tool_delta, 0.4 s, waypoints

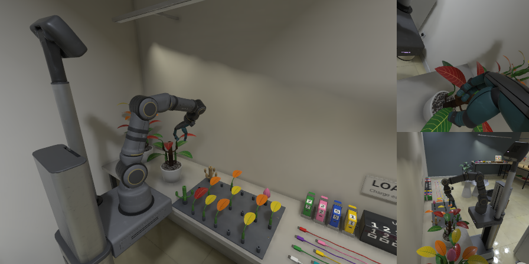R -104 388 974, 2 100 8, -95 -1 31, 30, tips 12 18 105, 20 61 106, 6 60 106. Base. Camera 715, -1 34 94, 100 2 0

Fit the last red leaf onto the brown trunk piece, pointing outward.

R628398582507478536501t500500500i500500500m500501500 B500500500
